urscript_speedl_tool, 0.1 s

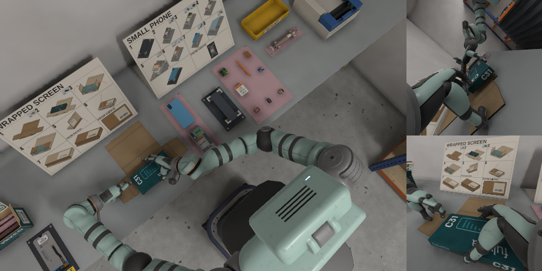R -198 1162 161, -55 71 -44, -60 3 80, 81, tips -3 -2 102, 20 105 96, 3 91 104. L -305 1185 102, 35 89 30, -68 46 -57, 34, tips 12 -7 94, 13 -72 95, 5 -36 62. Base. Camera 1984, 0 97 26, 100 0 0

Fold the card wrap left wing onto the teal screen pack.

speedl(in_tool([0.000, 0.000, 0.000, 0.00, 0.00, 0.00]), a=5) # right
rq_move(27) # right
set_thumb([0.000, 0.000, 0.000]) # right
set_index([0.000, 0.000, 0.000]) # right
set_middle([0.000, 0.000, 0.000]) # right
speedl(in_tool([0.043, 0.005, 0.003, 0.00, 0.00, 0.00]), a=5) # left
rq_move(138) # left
set_thumb([0.000, 0.000, 0.000]) # left
set_index([0.000, 0.000, 0.000]) # left
set_middle([0.000, 0.000, 0.000]) # left
set_base([0.000, 0.000, 0.00])
